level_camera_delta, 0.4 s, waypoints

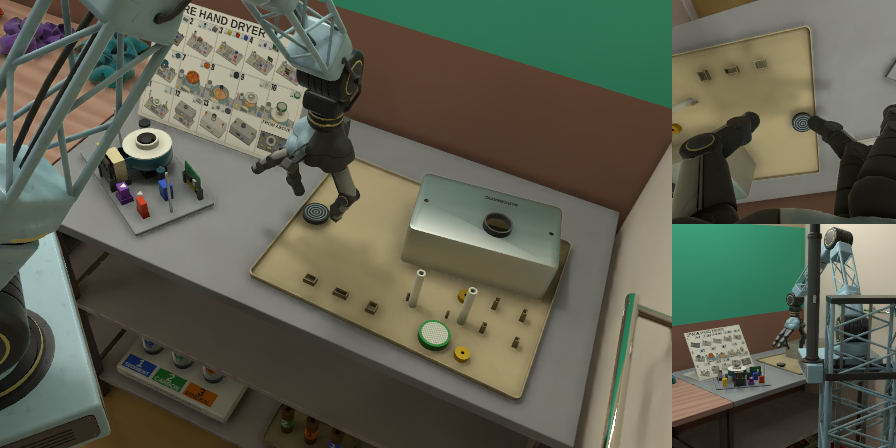R 41 829 864, 0 100 0, -76 0 64, 66, tips 0 -46 176, 30 125 157, 0 44 178, -30 124 157. Base. Camera 1823, 7 72 69, 100 -9 0

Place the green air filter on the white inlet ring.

R614501402499457499501t500500500i500500500m500500500r500500500 B500500500
